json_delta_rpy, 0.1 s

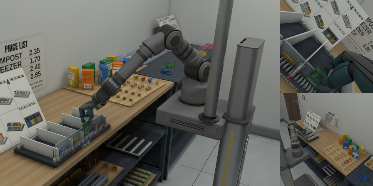R 407 395 87, 2 1 -100, 100 2 2, 0, tips 13 30 104, 13 47 105, 5 38 52. Base. Camera -354 1496 757, 40 -84 -36, -89 -45 6

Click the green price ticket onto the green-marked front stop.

{}
